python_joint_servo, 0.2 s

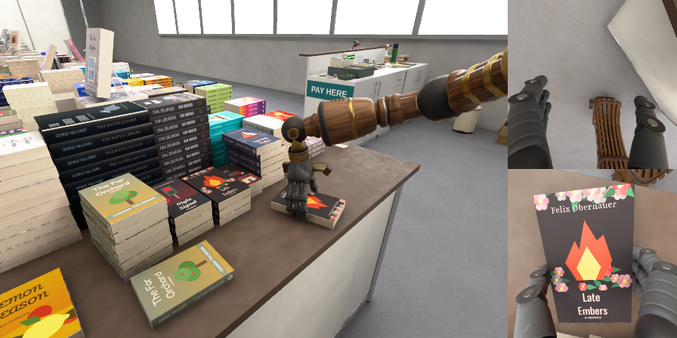R joints -10 63 75 67 -86 -75, 335 -645 31, -20 7 -98, 49 87 -4, 119, tips 0 -75 145, 23 62 147, 0 62 146, -23 63 147. L joints 48 0 54 0 -103 90, 699 236 130, 0 0 -100, 0 -100 0, 126, tips 0 76 145, 23 -74 147, 0 -74 147, -23 -74 147. Torso joints 872. Camera 463 63 510, 4 -89 -46, -100 -4 -1
right.servo_j([-0.172, 1.097, 1.309, 1.170, -1.496, -1.301])
right.gripper.move(0.119)
right.move_thumb(0.000, -0.075, 0.145)
right.move_index(0.023, 0.062, 0.147)
right.move_middle(0.000, 0.062, 0.146)
right.move_ring(-0.023, 0.063, 0.147)
left.servo_j([0.844, 0.000, 0.949, 0.000, -1.793, 1.571])
left.gripper.move(0.126)
left.move_thumb(0.000, 0.076, 0.145)
left.move_index(0.023, -0.074, 0.147)
left.move_middle(0.000, -0.074, 0.147)
left.move_ring(-0.023, -0.074, 0.147)
torso.move(0.872)

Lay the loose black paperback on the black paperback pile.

right.servo_j([-0.221, 1.208, 1.392, 1.282, -1.481, -1.129])
right.gripper.move(0.105)
right.move_thumb(0.000, -0.047, 0.151)
right.move_index(0.023, 0.047, 0.149)
right.move_middle(0.000, 0.046, 0.148)
right.move_ring(-0.023, 0.047, 0.149)
left.servo_j([0.842, 0.002, 0.952, 0.002, -1.794, 1.570])
